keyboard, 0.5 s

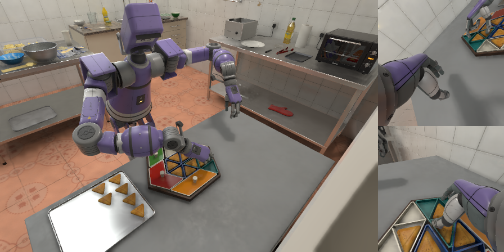R 71 673 631, 13 89 43, 96 0 -29, 40, tips 15 9 124, 15 85 125, 6 43 74, -10 40 66. L 226 594 877, 0 100 0, -35 0 93, 50, tips 15 -15 125, 24 -79 126, 7 -79 125, -10 -40 66. Base. Camera 1602, 1 62 79, 100 -2 0

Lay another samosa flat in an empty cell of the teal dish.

R> a92 r16 s47 k6 e15 j3 x1 L> x1
